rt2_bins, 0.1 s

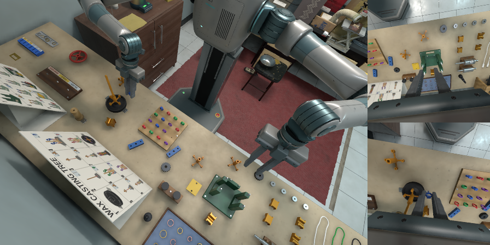R 570 -166 947, 23 4 -97, -1 100 4, 21. L 604 454 1120, 26 0 -97, 0 100 0, 35. Base. Camera 906 287 1696, -44 -18 -88, -58 81 12

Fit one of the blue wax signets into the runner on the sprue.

0 132 118 126 128 128 127 255 128 128 128 128 128 128 185 128 128 128
